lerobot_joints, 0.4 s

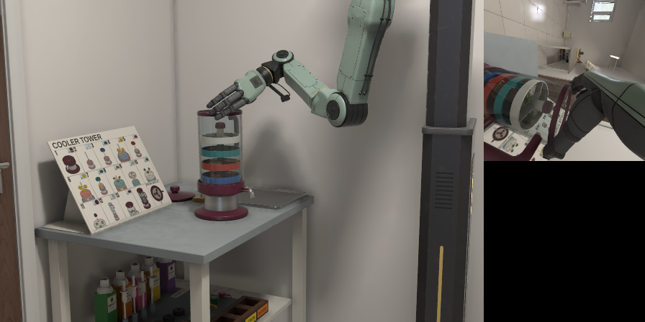R joints 38 11 106 66 -102 -133, 577 -120 331, 81 14 -57, -17 99 -1, 115, tips 21 -21 144, 28 132 145, 6 132 148, -16 125 146. Torso joints 832. Camera -238 1842 548, 35 -92 -17, -93 -36 -1
{"j1.pos": 38.3, "j2.pos": 11.0, "j3.pos": 106.4, "j4.pos": 65.7, "j5.pos": -102.5, "j6.pos": -133.2, "grip.pos": 100, "thumb_x.pos": 21.1, "thumb_y.pos": -21.0, "thumb_z.pos": 143.6, "index_x.pos": 27.6, "index_y.pos": 132.3, "index_z.pos": 145.4, "middle_x.pos": 5.8, "middle_y.pos": 131.7, "middle_z.pos": 148.0, "ring_x.pos": -15.9, "ring_y.pos": 125.1, "ring_z.pos": 145.7, "t1.pos": 832.4}

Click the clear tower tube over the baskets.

{"j1.pos": 38.6, "j2.pos": 10.9, "j3.pos": 106.4, "j4.pos": 65.8, "j5.pos": -102.6, "j6.pos": -133.4, "grip.pos": 100, "thumb_x.pos": 16.6, "thumb_y.pos": -5.0, "thumb_z.pos": 146.6, "index_x.pos": 25.3, "index_y.pos": 111.4, "index_z.pos": 151.3, "middle_x.pos": 7.4, "middle_y.pos": 117.2, "middle_z.pos": 149.8, "ring_x.pos": -15.9, "ring_y.pos": 125.1, "ring_z.pos": 145.8, "t1.pos": 832.6}
